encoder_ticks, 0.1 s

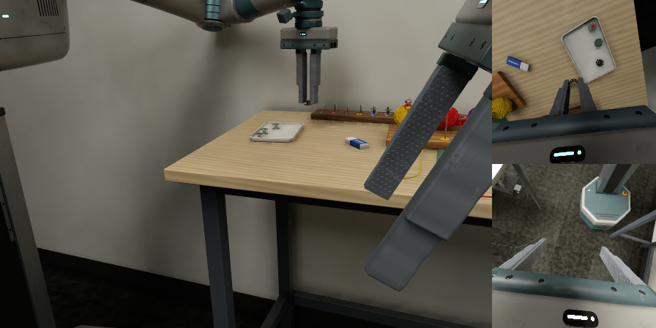R joints 88 37 -97 59 -76 108 -152, 639 -368 142, -47 2 -88, 8 100 -2, 128. L joints 54 58 -54 106 74 -99 103, 556 392 83, -1 -1 -100, -88 47 1, 19. Torso joints 716. Base. Camera 593 -671 289, -18 93 -33, 98 17 -6
3050,2464,950,2715,1189,3275,319,128,2666,2710,1428,3259,2895,921,3221,19,716,0,0,2048

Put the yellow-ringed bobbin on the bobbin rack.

3050,2464,950,2715,1189,3275,319,128,2706,2690,1417,3111,2882,939,3133,16,716,0,0,2048
